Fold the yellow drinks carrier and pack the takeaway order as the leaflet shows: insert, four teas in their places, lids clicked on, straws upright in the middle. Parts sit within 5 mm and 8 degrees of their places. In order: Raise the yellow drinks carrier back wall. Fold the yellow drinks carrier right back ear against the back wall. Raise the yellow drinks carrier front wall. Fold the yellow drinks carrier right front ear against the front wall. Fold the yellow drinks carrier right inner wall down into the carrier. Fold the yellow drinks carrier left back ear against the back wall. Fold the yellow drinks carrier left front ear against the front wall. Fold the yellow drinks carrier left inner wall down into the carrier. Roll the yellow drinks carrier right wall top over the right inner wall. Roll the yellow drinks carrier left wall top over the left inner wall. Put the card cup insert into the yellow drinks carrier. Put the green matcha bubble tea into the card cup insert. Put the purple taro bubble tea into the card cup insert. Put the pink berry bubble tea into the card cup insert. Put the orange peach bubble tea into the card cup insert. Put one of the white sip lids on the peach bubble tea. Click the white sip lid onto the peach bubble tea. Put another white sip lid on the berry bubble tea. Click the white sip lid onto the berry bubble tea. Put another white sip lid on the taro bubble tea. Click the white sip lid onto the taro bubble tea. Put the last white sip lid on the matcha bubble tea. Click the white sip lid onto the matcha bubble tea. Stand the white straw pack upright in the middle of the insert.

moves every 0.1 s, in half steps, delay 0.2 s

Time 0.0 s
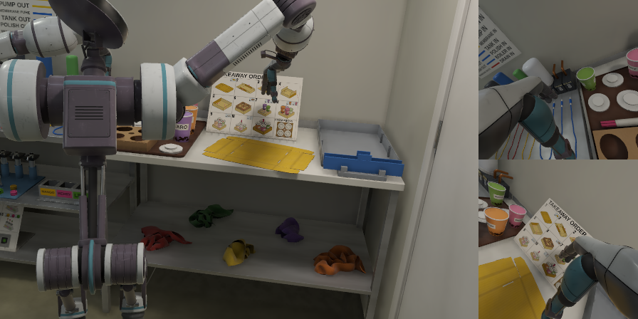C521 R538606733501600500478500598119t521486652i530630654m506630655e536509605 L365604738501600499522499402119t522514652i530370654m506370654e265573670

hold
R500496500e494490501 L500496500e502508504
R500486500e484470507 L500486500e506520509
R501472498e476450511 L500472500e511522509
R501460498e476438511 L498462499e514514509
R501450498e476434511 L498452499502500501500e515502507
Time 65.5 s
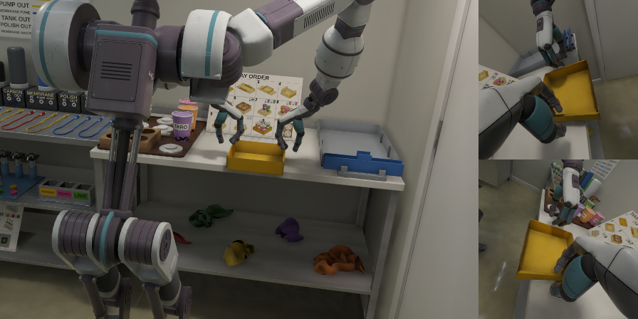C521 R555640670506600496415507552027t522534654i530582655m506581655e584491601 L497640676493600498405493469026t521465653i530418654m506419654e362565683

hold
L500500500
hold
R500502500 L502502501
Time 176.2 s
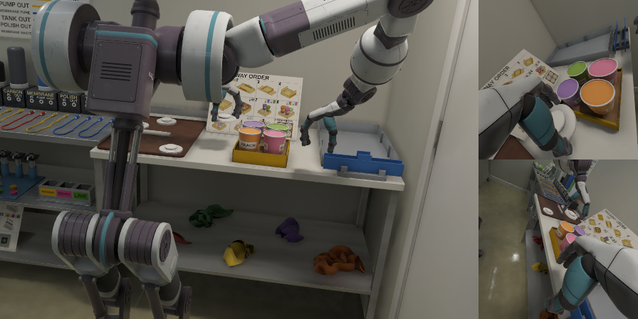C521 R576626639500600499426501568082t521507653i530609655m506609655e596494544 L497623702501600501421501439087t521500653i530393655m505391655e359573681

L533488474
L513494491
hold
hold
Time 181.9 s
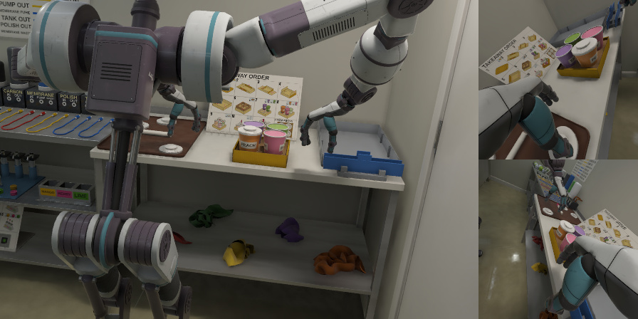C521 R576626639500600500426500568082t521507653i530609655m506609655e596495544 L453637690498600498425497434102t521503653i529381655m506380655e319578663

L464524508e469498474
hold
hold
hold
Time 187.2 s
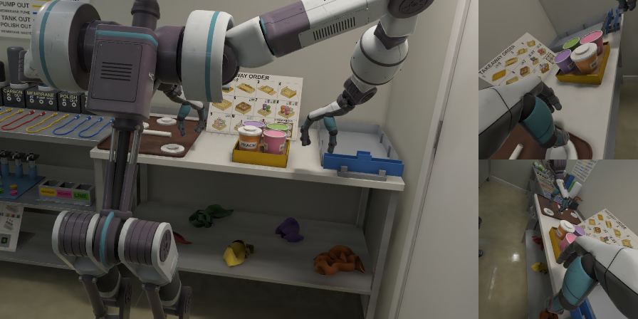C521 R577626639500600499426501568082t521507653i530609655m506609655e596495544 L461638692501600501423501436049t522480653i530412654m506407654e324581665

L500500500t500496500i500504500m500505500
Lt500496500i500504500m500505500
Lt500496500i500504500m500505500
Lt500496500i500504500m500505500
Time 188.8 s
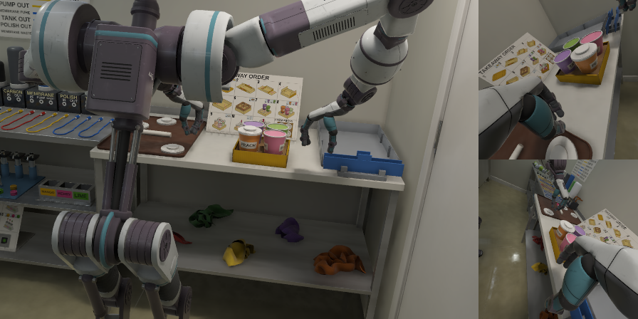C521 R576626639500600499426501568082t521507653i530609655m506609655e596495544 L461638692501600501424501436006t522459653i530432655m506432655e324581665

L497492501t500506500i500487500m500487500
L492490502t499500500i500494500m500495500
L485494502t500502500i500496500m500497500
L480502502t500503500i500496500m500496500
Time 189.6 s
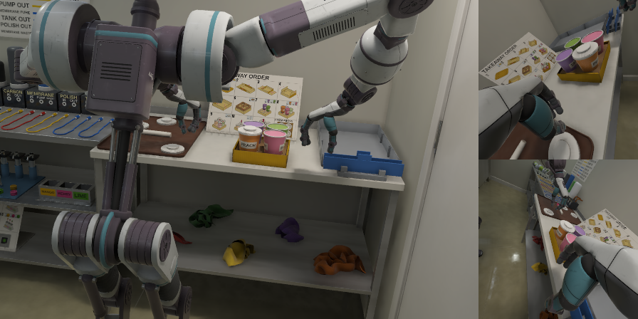C521 R576626639500600499426501568082t521507653i530609655m506609655e596495544 L457637693501600501424502435019t521462653i530422655m506422655e320580663

L480512502t500511500i500489500m500489500
L479512503500496500500t500511500i500489500m500489500
L480510502500496500500t500511500i500489500m500489500
L480512502500494500500t500512500i500489500m500489500
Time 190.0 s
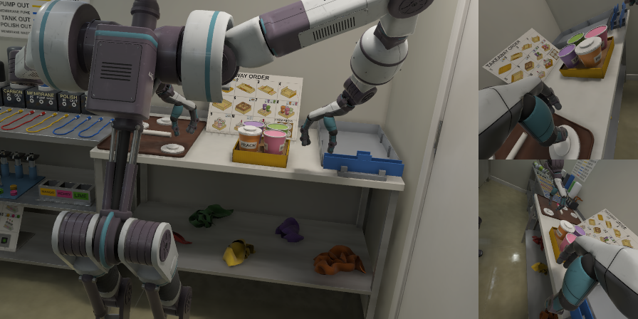C521 R576626639500600499426501568082t521507653i530609655m506609655e596495544 L453640693501600501426502433047t521476653i530408655m506408655e317581660

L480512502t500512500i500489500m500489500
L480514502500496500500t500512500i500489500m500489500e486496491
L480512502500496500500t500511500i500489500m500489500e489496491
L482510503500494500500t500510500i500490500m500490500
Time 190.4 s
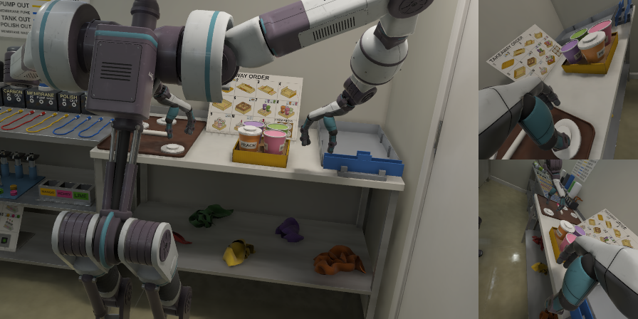C521 R576626639500600499426501568082t521507653i530609655m506609655e596495544 L449642694502600501428502430075t521490653i530394655m506394655e314582658

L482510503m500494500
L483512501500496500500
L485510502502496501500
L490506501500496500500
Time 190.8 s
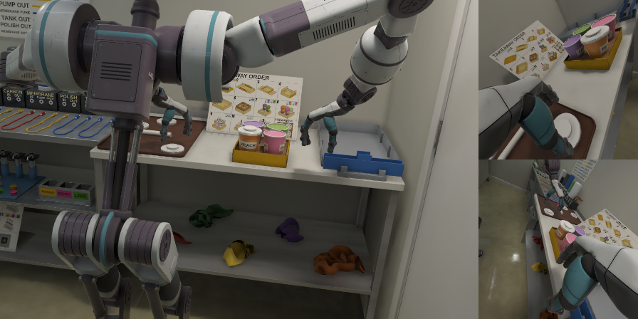C521 R576626639500600499426501568082t521507653i530609655m506609655e596495544 L445644694501600501431502428101t521503653i530381655m506381655e311582656

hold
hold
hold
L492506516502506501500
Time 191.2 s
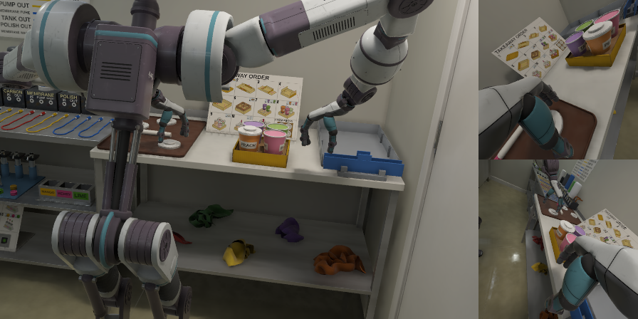C521 R576626639500600499426501568082t521507653i530609655m506609655e596495544 L442646694501600501433502426102t521504653i530381655m506381655e309582654

L486512534502512501500
L478518550499520502500
L476522556499526502500
L478520554500528500500
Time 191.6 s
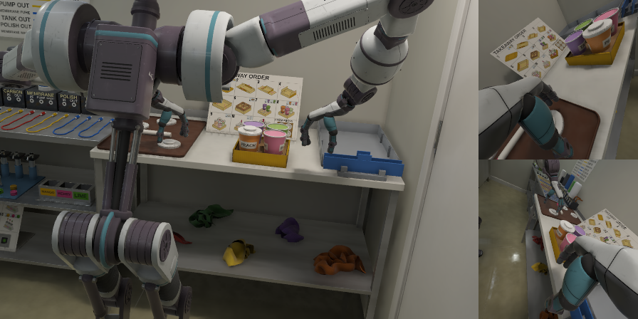C521 R576626638500600499426501568082t521507653i530609655m506609655e596495544 L441647697501600502430502429102t521504653i530381655m506381655e309581654

L482520543498528499500e496474507
L488526526498518499500e501486506
L496536510e503504502
L501538498
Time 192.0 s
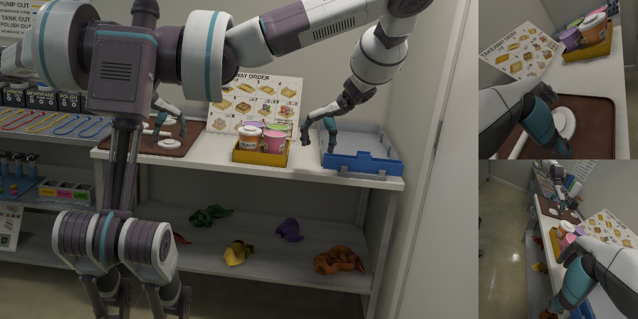C521 R576626639500600499426501568082t521507653i530609655m506609655e596495544 L437651707501600501417501444102t521504653i530381655m506381655e308577655

L500530500
L500516500
hold
Lt500499500i500501500m500502500
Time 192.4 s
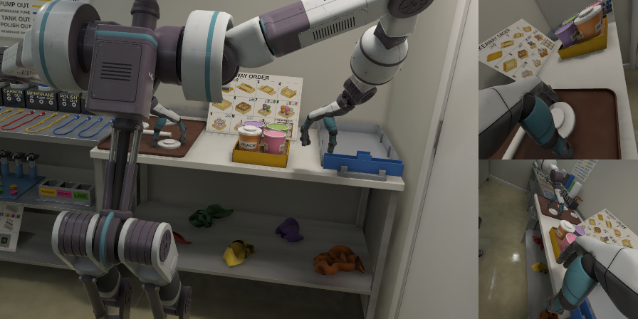C521 R576626639500600499426501568082t521507653i530609655m506609655e596495544 L437657709501600501416501446102t521504653i530381655m506382654e309578655

L497510501500500500500t501496500i500504500m500505500
hold
Lt501494500i500504499m500505500
Lt500493500i500504499
L498508499t500492501i500505500
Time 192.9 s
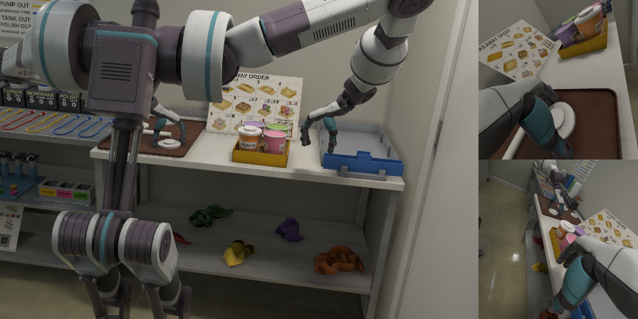C521 R576626638500600499426501568082t521507653i530609655m506609655e596495544 L437657709501600501416502446100t521504653i530384655m506382654e309578655

Lt500491501i500507501m500506501
Li500507501
hold
Lt500492501i500504500m500505500
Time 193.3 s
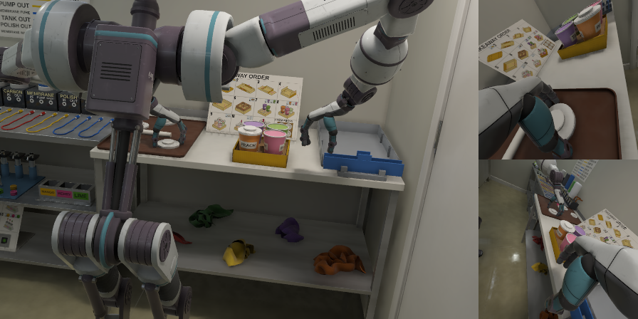C521 R576626638500600499426501568082t521507653i530609655m506609655e596495544 L437657709501600501416501446096t521503653i530389655m506384654e308578655

Lt501496501i500499500
Lt501497501m500505500
Lm500505500
Lt501499500m500505500
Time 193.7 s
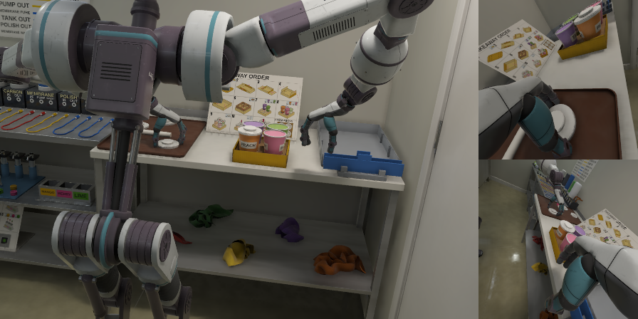C521 R576626638500600499426501568082t521507653i530609655m506609655e596495544 L437657709501600501416501446090t521501653i530391655m506388654e308578655

Lt501500500m500505500
Lm500505500
Lm500505500
Lt501496501i500501500m500501500
Lt501492501i500503500m500501500
Lt501491501m500502500
Li500504500
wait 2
L498506499
L501498498
L514476497
L535452494
L562434487
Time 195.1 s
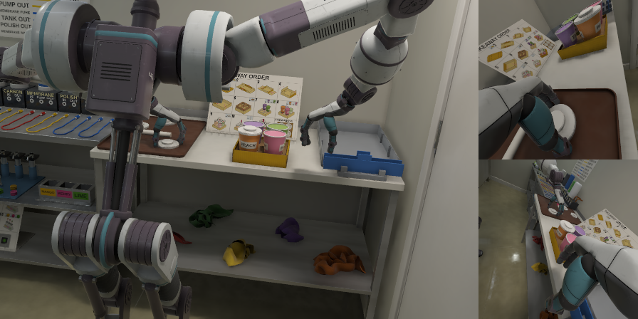C521 R576626638500600499426501568082t521507653i530609655m506609655e596495544 L437657709501600501416501446087t521499653i530392655m506390654e308578655

L583432481e550486544
L593430480e563484549
L594432482e570484551
L594432482e575486550
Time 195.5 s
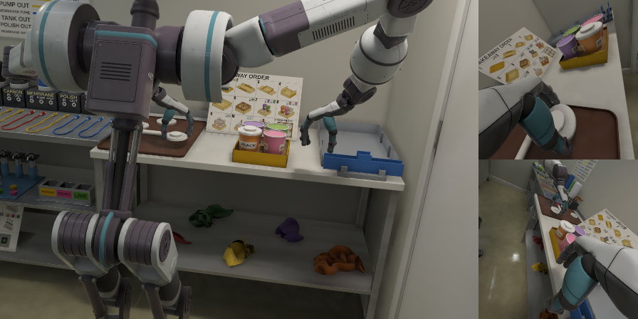C521 R576626638501600499426501568082t521507653i530609655m506609655e596494544 L447646706501600501416502446087t521499653i530392655m506390655e315576660

L595434480e578484549
L595432480e582480547
L597438478e588480544
L603446480t499493501i500504500m500503500e595484541
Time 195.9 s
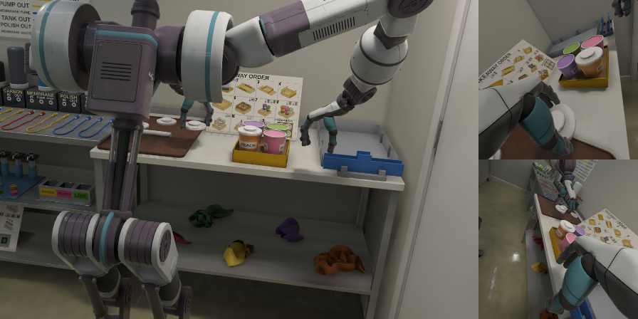C521 R576626639500600499426501568082t521507653i530609655m506609655e596494544 L467632702501600501416501446087t521499653i530392655m506390655e329573671

L608458478e601488538
L612476476e607496532
L612488476e611502527
L615496475e612504521
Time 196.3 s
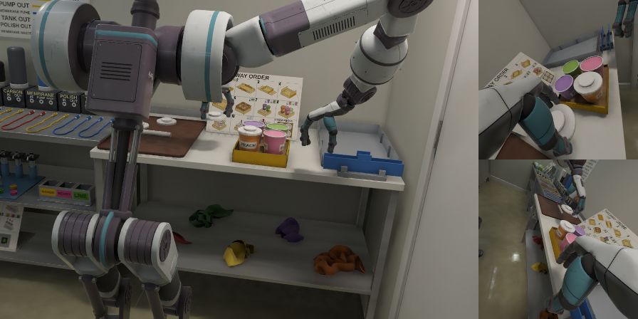C521 R576626638501600499426501568082t521507653i530609655m506609655e596494544 L487620698501600501416501446087t521499654i530392655m506390655e349570679

L615500475e614506515
L615498475e613504508
L612500476e609504503
L598500479e598502498
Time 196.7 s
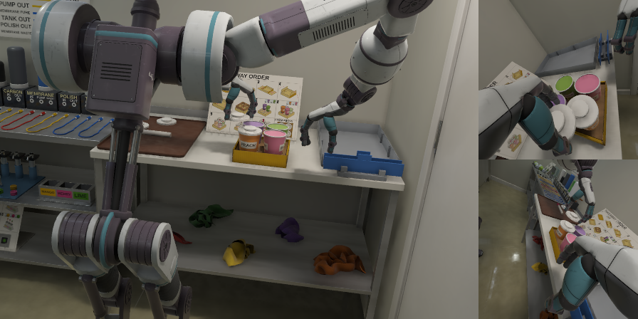C521 R576626639501600499426501568082t521507653i530609655m506609655e596494544 L511619693500600500416500446087t521499654i530393655m506390655e372570684

L579500484t501496500i500502500m500502500e578502497
L546500491t501505499i500501500e544500497
Lt501503499i500504500m500505500
Lt500500499i500505500m500505500
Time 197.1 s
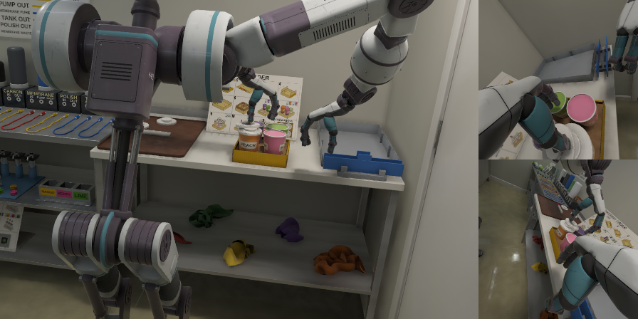C521 R577626639500600499426501568082t521507653i530609655m506609655e596494544 L529619689500600500416500446077t521492654i530396655m506393655e393570684

L496500500501500498500m500505500
Lt500496500i500505500m500505500
Lt500495500i500505500m500505500
Lt500495500i500505500m500505500
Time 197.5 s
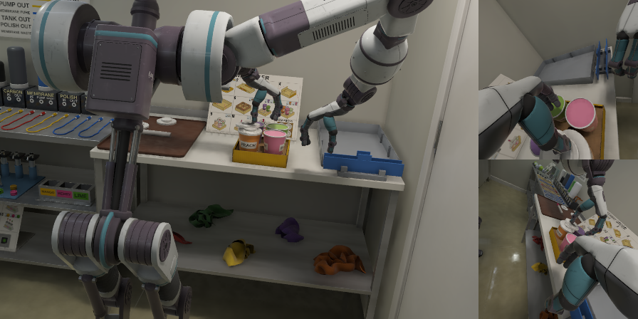C521 R576626639500600499426501568082t521507653i530609655m506609655e596495544 L533619688501600501416501446072t521493653i530401655m506398655e394570684

L500500500t500495500i500506500m500505500
Lt500495500i500506500m500505500
Lt500495500i500506500m500505500
Lt500495500i500506500m500505500
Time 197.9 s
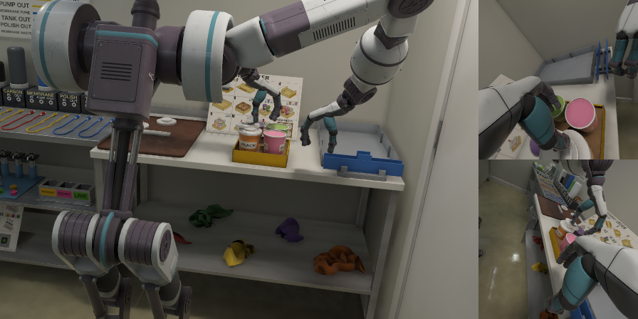C521 R577626639500600499426501568082t521507653i530609655m506609655e596495544 L533619688501600501416501446061t522487653i530407655m506404655e394570684

Lt500495500i500506500m500505500
Lt500495500i500506500m500505500
Lt500494500i500506500m500505500
Lt500494500i500506500m500505500
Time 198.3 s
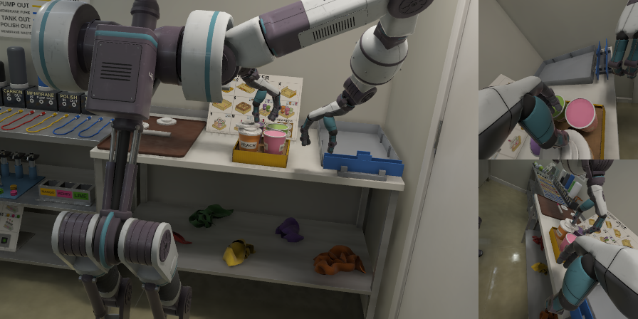C521 R576626639500600499426501568082t521507653i530609655m506609655e596495544 L533619688501600501416501446048t522482653i530415655m506411655e394570684

Lt500494500i500506500m500505500
Lt500494500i500506500m500505500
Lt500494500i500506500m500505500
Lt500494500i500506500m500505500
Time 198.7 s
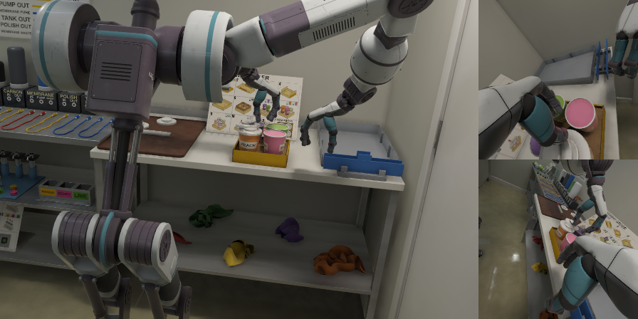C521 R576626639500600499426501568082t521507653i530609655m506609655e596495544 L533619688501600501416501446035t522475653i530422655m506417655e394570684

Lt500494500i500507500m500505500
Lt499494500i500507500m500505500
Lt499494500i500506500m500505500
Lt500494500i500504499m500505500
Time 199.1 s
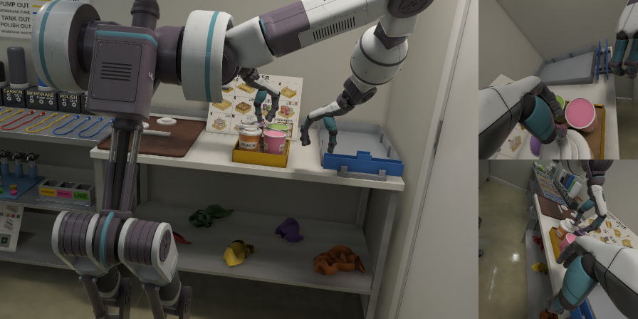C521 R576626639500600499426501568082t521507653i530609655m506609655e596495544 L533619688501600501416501446021t522468654i530429655m506423655e394570684

Lt500494500m500506500
Lt500494500m500506500
Lt500494500m500506500
L500494500t500500499i500490501m500494500
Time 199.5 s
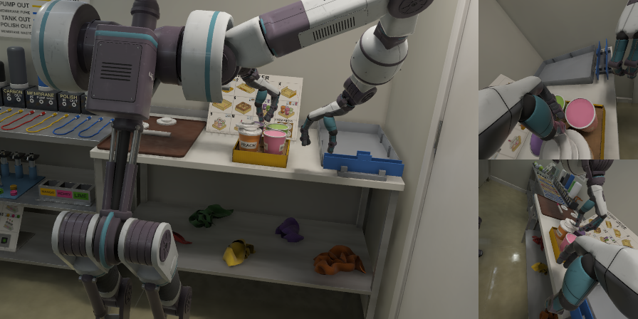C521 R576626639500600499426501568082t521507653i530609655m506609655e596495544 L533619688501600501416501446007t521461654i530436654m506429655e394570684

L497484501500502500500t500505499i500486500m500488499
L492480502498506499500t499500500i500494500m500495500
L481488504494512498500t500502500i500496500m500497500
L475498506492516497500t500503500i500496500m500496500
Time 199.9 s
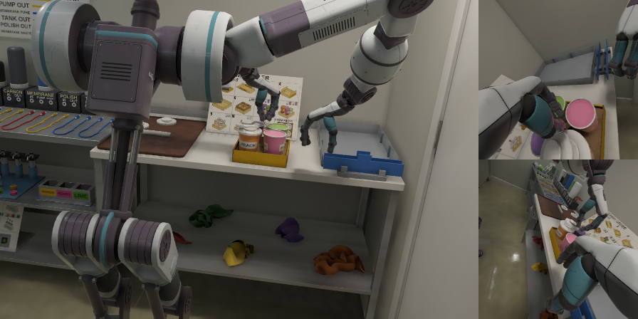C521 R576626639500600499426501568082t521507653i530609655m506609655e596495544 L533618688501600501415501447009t521458653i530428655m506428654e394569684

L472502506492516497500t500508500i500492500m500492500
L472504506494516498500t500510500i500489500m500489500
L473502505495518497500t500511500i500489500m500489500
L473502505493518496500t500512500i500489500m500489500
